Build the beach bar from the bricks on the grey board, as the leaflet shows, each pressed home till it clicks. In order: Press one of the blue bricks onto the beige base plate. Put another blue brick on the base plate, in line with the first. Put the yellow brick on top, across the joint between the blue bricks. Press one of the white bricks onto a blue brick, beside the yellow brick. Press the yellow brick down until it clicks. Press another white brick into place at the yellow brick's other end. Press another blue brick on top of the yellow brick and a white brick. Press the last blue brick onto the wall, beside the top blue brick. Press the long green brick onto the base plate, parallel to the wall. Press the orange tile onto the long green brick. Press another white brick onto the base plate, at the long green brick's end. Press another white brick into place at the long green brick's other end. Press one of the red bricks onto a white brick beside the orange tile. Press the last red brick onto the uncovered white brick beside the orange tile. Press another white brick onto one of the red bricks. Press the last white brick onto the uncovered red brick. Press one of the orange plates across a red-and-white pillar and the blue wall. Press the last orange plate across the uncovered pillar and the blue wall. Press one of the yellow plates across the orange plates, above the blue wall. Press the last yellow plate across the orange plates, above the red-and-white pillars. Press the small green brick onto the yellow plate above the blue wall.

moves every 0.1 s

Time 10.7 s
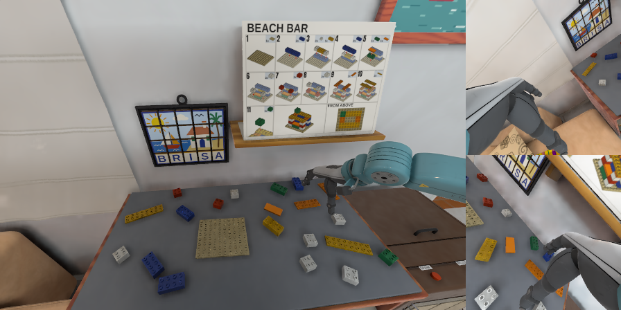C535 R566601339500600500472500596096t515488623i521606624m504606625e629547269 L368540256502600500527500404072t515512623i516395624m506456574e370549189 E484534

L501514514501502498500e499511506
L501516515501503498500
R500500500 L503520517501503497500
L505521520500503497500e500511505
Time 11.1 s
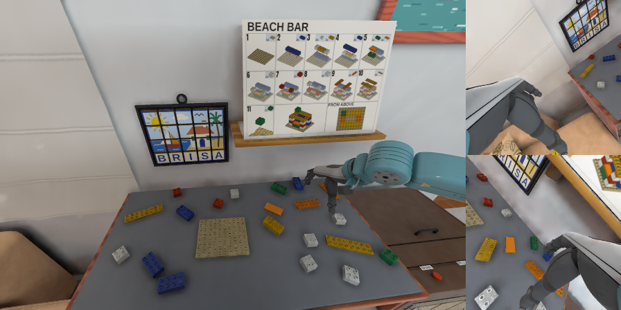C535 R566601339500600500472500596096t515488623i521606624m504606625e629547268 L369546262504600501524500403072t515512623i516395624m506456574e369552191 E484534

L507523522500504497500e499513511
L509523524501505498500e500514510
L512526526501506497500e500514511
L515525527502507497500e500512512
